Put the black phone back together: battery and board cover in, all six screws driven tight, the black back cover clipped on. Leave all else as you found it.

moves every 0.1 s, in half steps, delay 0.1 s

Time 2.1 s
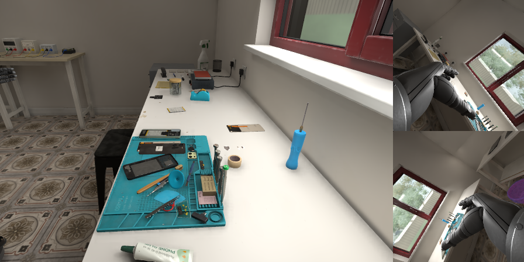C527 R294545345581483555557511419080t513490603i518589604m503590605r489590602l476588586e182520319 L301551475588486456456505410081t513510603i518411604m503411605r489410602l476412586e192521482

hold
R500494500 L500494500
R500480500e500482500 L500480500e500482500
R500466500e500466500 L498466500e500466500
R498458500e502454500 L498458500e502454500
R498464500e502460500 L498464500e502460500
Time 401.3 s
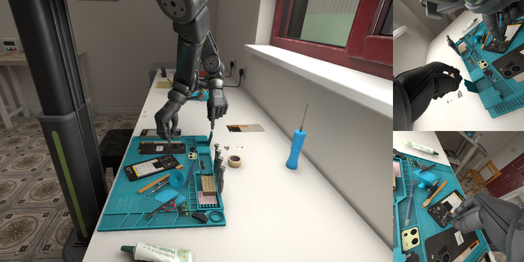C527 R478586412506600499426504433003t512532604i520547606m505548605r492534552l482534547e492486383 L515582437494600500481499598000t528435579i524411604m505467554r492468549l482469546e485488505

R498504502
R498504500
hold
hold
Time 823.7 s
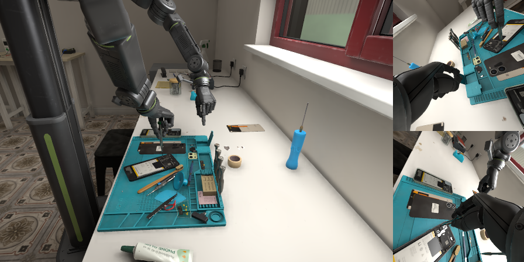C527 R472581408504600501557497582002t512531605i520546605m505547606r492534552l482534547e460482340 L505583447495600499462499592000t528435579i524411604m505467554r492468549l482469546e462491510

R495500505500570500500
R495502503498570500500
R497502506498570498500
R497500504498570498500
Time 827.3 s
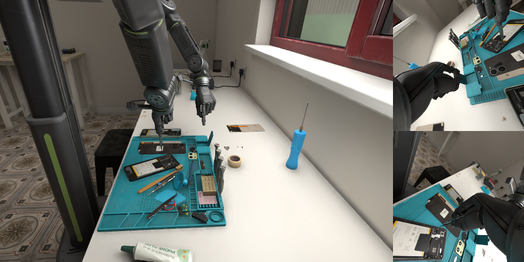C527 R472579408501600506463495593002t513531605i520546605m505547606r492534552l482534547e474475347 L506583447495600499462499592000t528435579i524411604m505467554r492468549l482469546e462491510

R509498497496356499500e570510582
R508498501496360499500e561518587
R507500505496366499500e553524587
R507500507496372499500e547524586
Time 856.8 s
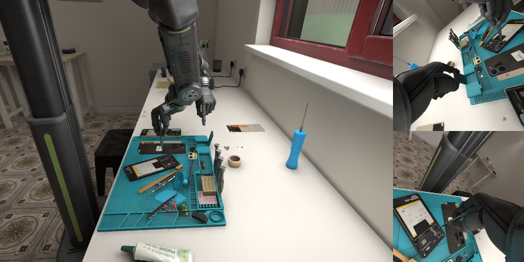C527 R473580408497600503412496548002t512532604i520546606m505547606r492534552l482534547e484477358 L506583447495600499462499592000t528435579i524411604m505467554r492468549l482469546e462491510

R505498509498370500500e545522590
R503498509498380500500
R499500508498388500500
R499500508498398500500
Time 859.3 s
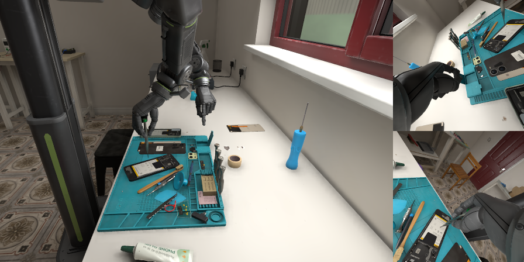C527 R462573389497600498406497467002t512532604i520546606m505547606r492534552l482534547e482474354 L506583446495600499462499592000t528435579i524411604m505467554r492468549l482469546e462491510

R441508383500584500500
R449520403500578500500
R460534423498568500500
R470538445498552500500
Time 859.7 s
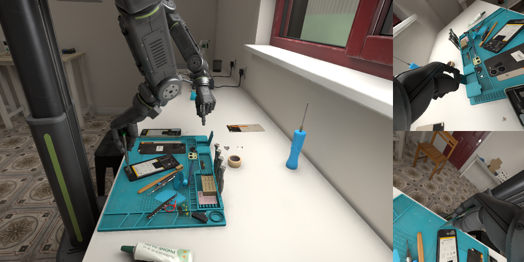C527 R453576372496600499401496511002t512532604i520546606m505547606r492534552l482534547e467469339 L505583447495600499462499592000t528435579i524411604m505467554r492468549l482469546e462491511

R480532462498536500500
R487520480500520498500
hold
hold
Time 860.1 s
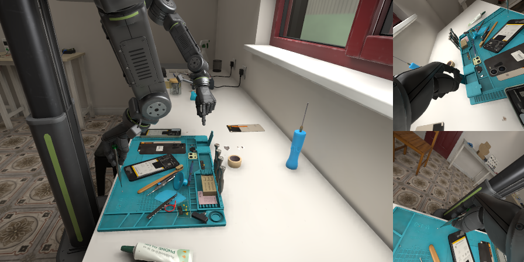C527 R451581368496600500404497527002t512532604i520546606m505547606r492534552l482534547e465470338 L506583447495600499462499592000t528435579i524411604m505467554r492468549l482469546e462491511

R498500502
hold
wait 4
R497504504
R497508506
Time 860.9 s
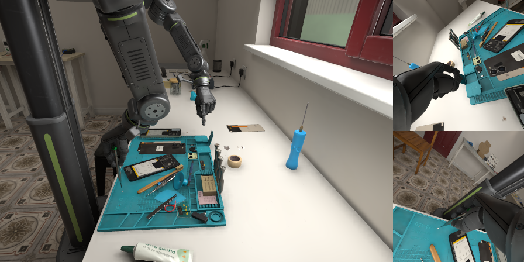C527 R451581368497600500404497527002t512532604i520546606m505547606r492534552l482534547e465470338 L505583447495600499462499592000t528435579i524411604m505467554r492468549l482469546e462491510

R497512506
R497510504
R498508500
R498506500
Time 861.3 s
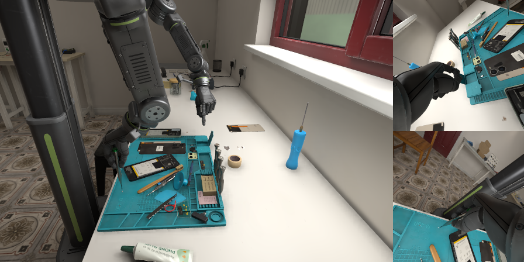C527 R451583368497600500404497527002t512532604i520546606m505547606r492534552l482534547e465472339 L506583447495600499462499592000t528435579i524411604m505467554r492468549l482469546e462491511

hold
R498500498
hold
R499498496
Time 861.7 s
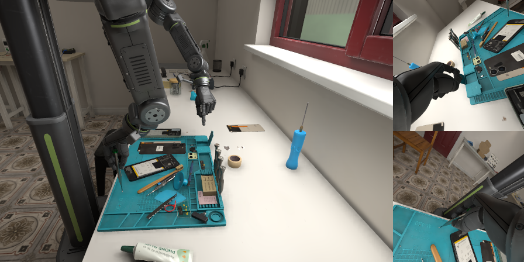C527 R451583368497600500404497527002t512532604i520546606m505547606r492534552l482534547e465472339 L505583447495600499462499592000t528435579i524411604m505467554r492468549l482469546e462491511

hold
R498500498
hold
R498498500
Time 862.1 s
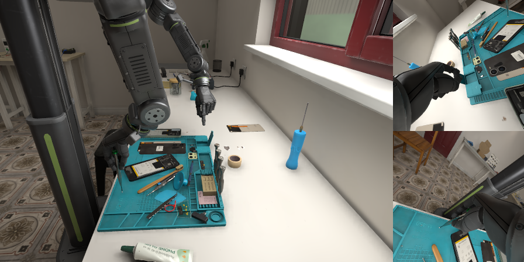C527 R451583367497600500404497527002t512532604i520546606m505547606r492534552l482534547e465472339 L505583447495600499462499592000t528435579i524411604m505467554r492468549l482469546e462491511

R498496500
R498492500
R498488502
R498484502
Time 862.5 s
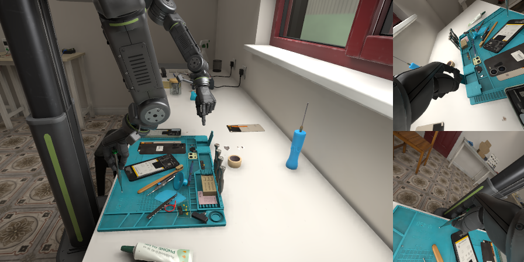C527 R451583367497600500404497527002t512532604i520546606m505547606r492534552l482534547e465471338 L505583447495600499462499592000t528435579i524411604m505467554r492468549l482469546e462491511

R498486502
hold
hold
hold
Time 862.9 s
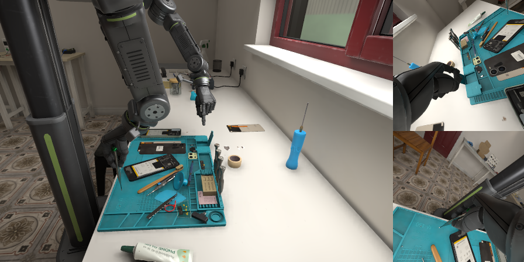C527 R451581367497600500404497527002t512532604i520546606m505547606r492534552l482534547e464470338 L505583447495600499462499592000t528435579i524411604m505467554r492468549l482469546e462491511

hold
hold
hold
R498504502
R498508502
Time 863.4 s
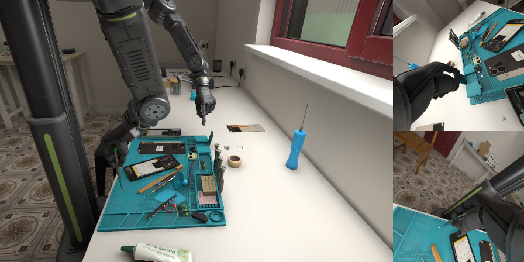C527 R451581367497600500404497527002t512532604i520546606m505547606r492534552l482534547e464470338 L505583447495600499462499592000t528435579i524411604m505467554r492468549l482469546e462491511

R498510502
R498510502
R498508502
hold
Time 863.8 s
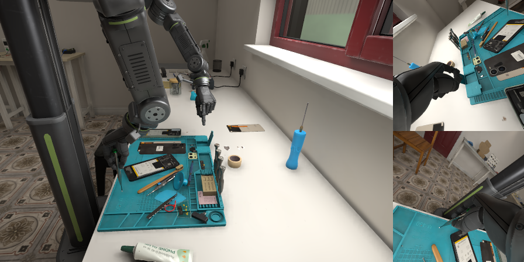C527 R451583367497600500404497527002t512532604i520546606m505547606r492534552l482534547e465472339 L505583447495600499462499592000t528435579i524411604m505467554r492468549l482469546e462491511

R498502500
R498502502
hold
R498500502
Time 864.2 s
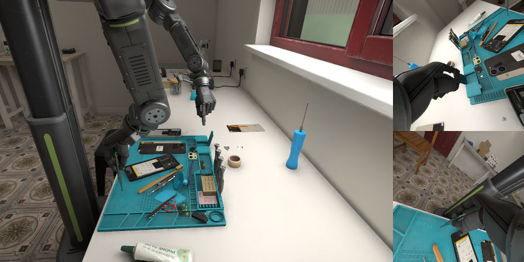C527 R451584367497600500404497527002t512532604i520546606m505547606r492534552l482534547e465472339 L505583447495600499462499592000t528435579i524411604m505467554r492468549l482469546e462491511

hold
hold
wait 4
R498500502
hold
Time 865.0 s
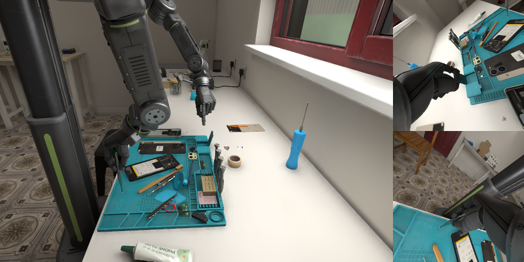C527 R451584367497600500404497527002t512532604i520546606m505547606r492534552l482534547e465472339 L505583447495600499462499592000t528435579i524411604m505467554r492468549l482469546e462491510

hold
hold
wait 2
R498496502
R498494502
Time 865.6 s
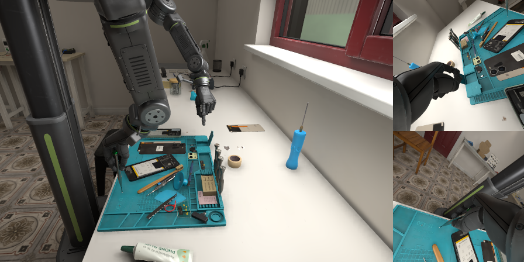C527 R451584367497600500404497527002t512532604i520546606m505547606r492534552l482534547e465472339 L505583447495600499462499592000t528435579i524411604m505467554r492468549l482469546e462491510

R498490502
R498486500
R498484500
R498486500
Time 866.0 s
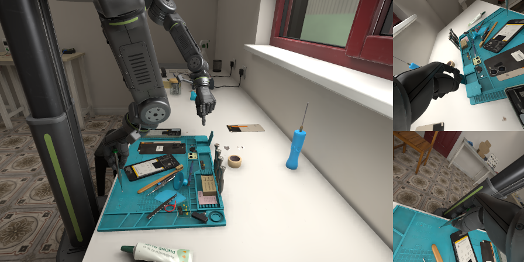C527 R451582367497600500404497527002t512532604i520546606m505547606r492534552l482534547e465471338 L505583447495600499462499592000t528435579i524411604m505467554r492468549l482469546e462491511

R498492502
hold
hold
hold
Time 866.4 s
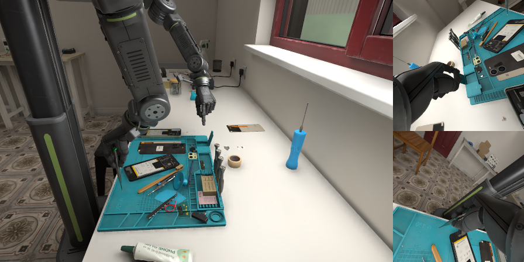C527 R451581367497600500404497527002t512532604i520546606m505547606r492534552l482534547e464470338 L505583447495600499462499592000t528435579i524411604m505467554r492468549l482469546e462491511

hold
hold
R497498493
R497496483
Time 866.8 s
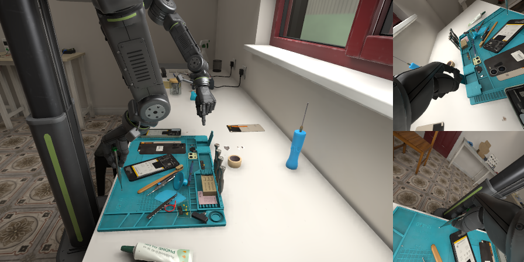C527 R451581367497600500404497527002t512532604i520546606m505547606r492534552l482534547e464470338 L505583447495600499462499592000t528435579i524411604m505467554r492468549l482469546e462491511

R495496465
R494496448
R492498436
R491500432
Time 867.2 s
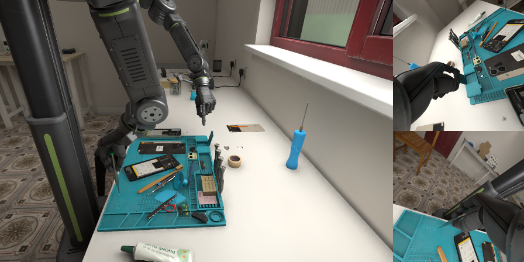C527 R450581360497600500404497527002t512532604i520546606m505547606r492534552l482534547e462469336 L505583447495600499462499592000t528435579i524411604m505467554r492468549l482469546e462491511

R491502440
R495504453
R496506471
R497506483498500500500
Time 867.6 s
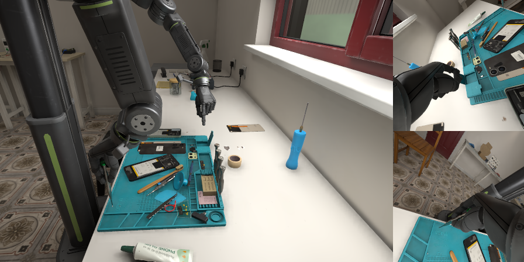C527 R449582351497600500404497527002t512532604i520546606m505547606r492534552l482534547e460468335 L505583446495600499462499592000t528435579i524411604m505467554r492468549l482469546e462491511

hold
R496502497
hold
hold
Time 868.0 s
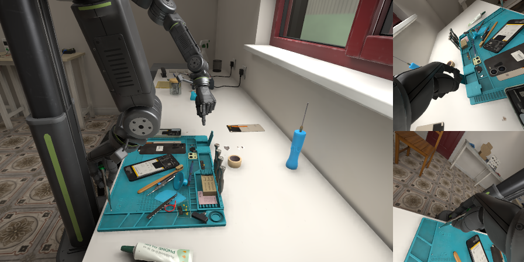C527 R449582350497600499404497527002t512532604i520546606m505547606r492534552l482534547e460468335 L505583447495600499462499592000t528435579i524411604m505467554r492468549l482469546e462491511

hold
hold
hold
R498500502
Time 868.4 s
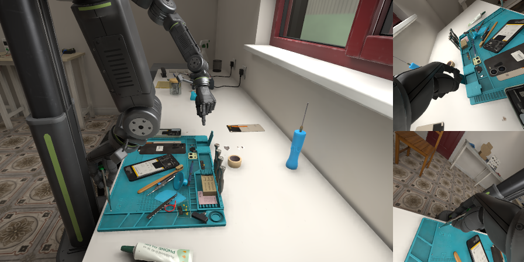C527 R449582350497600499404497527002t512532604i520546606m505547606r492534552l482534547e460468335 L505583447495600499462499592000t528435579i524411604m505467554r492468549l482469546e462491511

R498502500
R498502498
R499502496
hold
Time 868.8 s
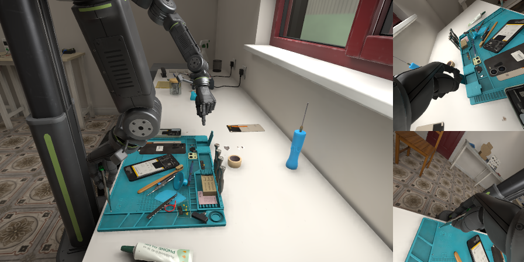C527 R449583349497600499404497527002t512532604i520546606m505547606r492534552l482534547e460469335 L505583447495600499462499592000t528435579i524411604m505467554r492468549l482469546e462491511

R498500498
R498498500
hold
R498496500
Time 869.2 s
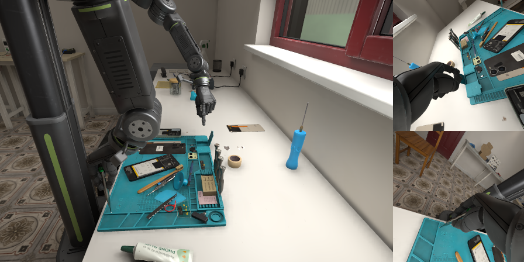C527 R449583349497600499404497527002t512532604i520546606m505547606r492534552l482534547e460469335 L505583447495600499462499592000t528435579i524411604m505467554r492468549l482469546e462491511

R498494500
hold
R498492502
R498492502
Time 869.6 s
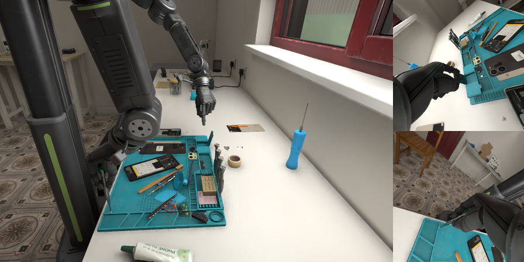C527 R449582349497600499404497527002t512532604i520546606m505547606r492534552l482534547e460468335 L505583447495600499462499592000t528435579i524411604m505467554r492468549l482469546e462491511

R498492502
R497492504
R497492504
R497492504
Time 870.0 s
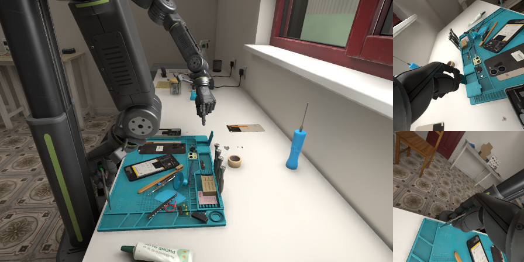C527 R449581349497600499404497527002t512532604i520546606m505547606r492534552l482534547e459467334 L505583447495600499462499592000t528435579i524411604m505467554r492468549l482469546e462491511

hold
hold
hold
hold
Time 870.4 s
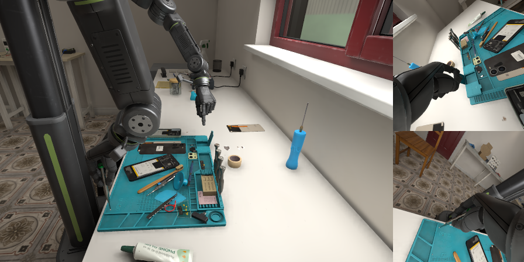C527 R449581349497600499404497527002t512532604i520546606m505547606r492534552l482534547e459467334 L505583447495600499462499592000t528435579i524411604m505467554r492468549l482469546e462491511

hold
hold
R497504504
R497508504
R497510504
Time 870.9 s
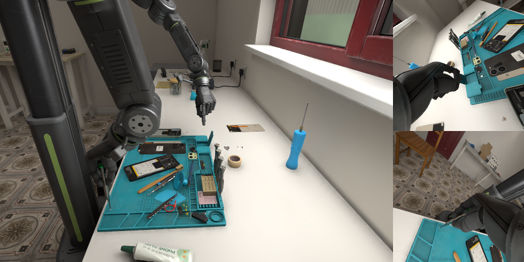C527 R449581349497600499404497527002t512532604i520546606m505547606r492534552l482534547e460467334 L505583447495600499462499592000t528435579i524411604m505467554r492468549l482469546e462491511

R498510502
R498506500
R498504498
hold
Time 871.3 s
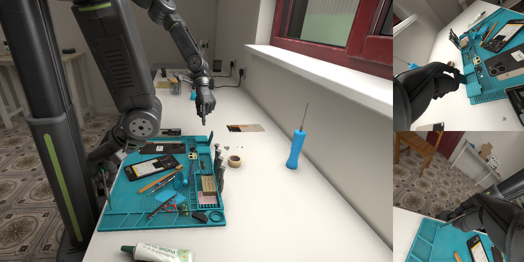C527 R449583349497600499404497527002t512532604i520546606m505547606r492534552l482534547e460469335 L505583447495600499462499592000t528435579i524411604m505467554r492468549l482469546e462491511

R498500498
hold
hold
hold
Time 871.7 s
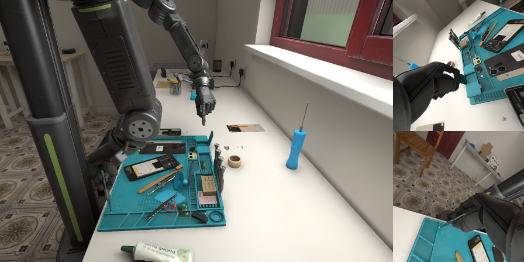C527 R450583349497600499404497527002t512532604i520546606m505547606r492534552l482534547e460469335 L505583447495600499462499592000t528435579i524411604m505467554r492468549l482469546e462491511

hold
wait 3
R498498500
R498496500
hold
